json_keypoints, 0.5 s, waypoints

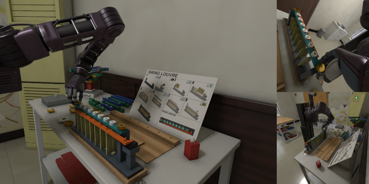R 295 -139 927, -1 0 -100, -95 -32 1, 29, tips 12 19 104, 20 60 105, 5 61 106, -9 35 51, -18 34 46. Base. Camera -162 -745 1143, 82 52 -23, 54 -84 2
{"arm": {"points": [295.6, -139.1, 1047.2, 317.9, -131.5, 927.0, 271.6, -147.1, 927.3], "thumb": [11.6, 18.7, 103.9], "index": [20.5, 59.6, 105.4], "middle": [5.4, 60.7, 105.5], "ring": [-8.8, 35.0, 50.8], "little": [-18.0, 34.3, 45.8]}, "base": [0.0, 0.0, 0.000]}

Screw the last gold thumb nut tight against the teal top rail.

{"arm": {"points": [295.4, -142.0, 1046.4, 313.8, -135.6, 926.3, 275.7, -148.4, 926.5], "thumb": [12.7, 22.7, 104.9], "index": [20.4, 54.6, 105.4], "middle": [5.4, 54.7, 105.5], "ring": [-8.8, 34.0, 54.3], "little": [-17.8, 32.7, 49.1]}}
